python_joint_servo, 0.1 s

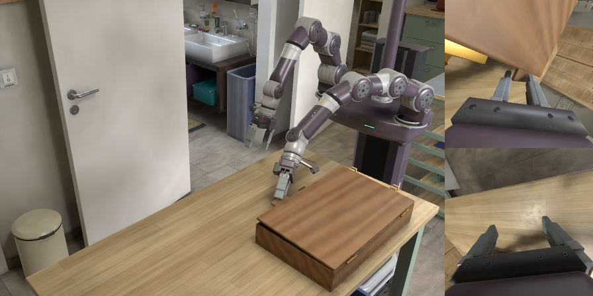R joints -1 26 23 94 2 14 -91, 548 -181 138, 38 1 -92, -92 0 -38, 94. L joints -19 64 10 59 -83 32 25, 721 82 105, 72 30 -62, 55 29 78, 33. Torso joints 777. Base. Camera 1702 842 953, -61 -64 -47, -73 69 0
right.servo_j([-0.013, 0.450, 0.403, 1.648, 0.033, 0.245, -1.588])
right.gripper.move(0.094)
left.servo_j([-0.334, 1.109, 0.169, 1.036, -1.454, 0.551, 0.429])
left.gripper.move(0.033)
torso.move(0.777)
base.move(0.000, 0.000, 0.000)

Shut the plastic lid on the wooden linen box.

right.servo_j([-0.013, 0.452, 0.402, 1.647, 0.035, 0.246, -1.590])
left.servo_j([-0.337, 1.126, 0.172, 1.021, -1.478, 0.553, 0.428])
left.gripper.move(0.032)
